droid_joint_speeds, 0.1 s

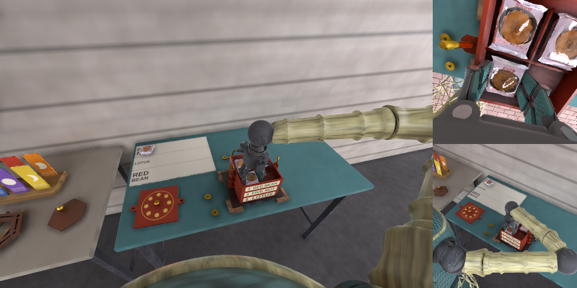R joints 112 61 62 134 92 77 -112, 528 -232 136, 0 0 -100, 5 -100 0, 61. Torso joints 619. Base. Head -10 41. Camera 133 -15 695, 74 -13 -66, -17 -98 0

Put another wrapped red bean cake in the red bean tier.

[-0.02, 0.35, 0.10, -0.04, 0.29, -0.30, -0.41, 0.46, -0.001, 0.000, 0.000, 0.00, 0.00, 0.00]
